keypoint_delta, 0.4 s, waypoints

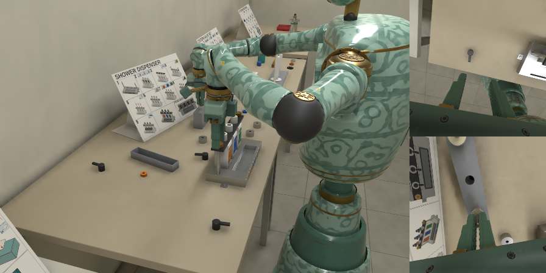R -19 614 1560, -1 100 0, 96 1 -30, 7. L 36 460 896, 0 100 0, 28 0 96, 39. Base. Camera 730, 0 45 89, 100 0 0

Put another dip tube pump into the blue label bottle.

R504420496504499499491499503 L501500500500499499499499500 B500500500
